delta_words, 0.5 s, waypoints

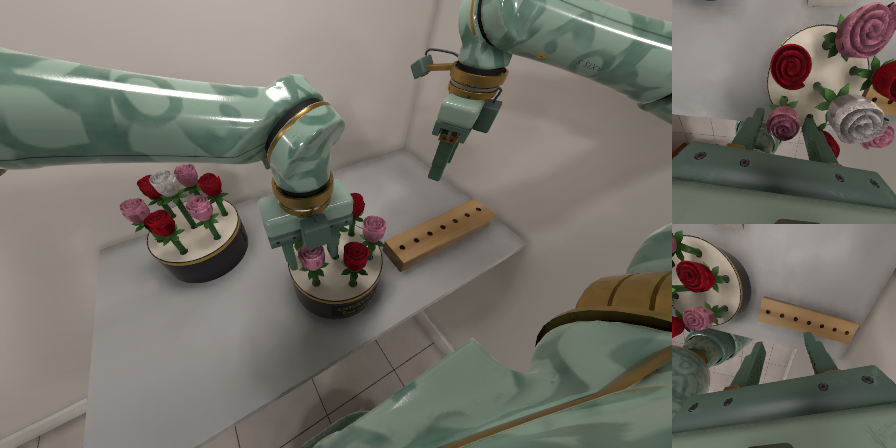R 187 264 369, -2 100 -1, 55 2 84, 54. L -37 329 221, 0 100 -1, 93 0 38, 54. Base. Camera 508, 0 76 65, 100 0 0

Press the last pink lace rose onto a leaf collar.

R right 0 L left 44 up 60 near 17 B500500500
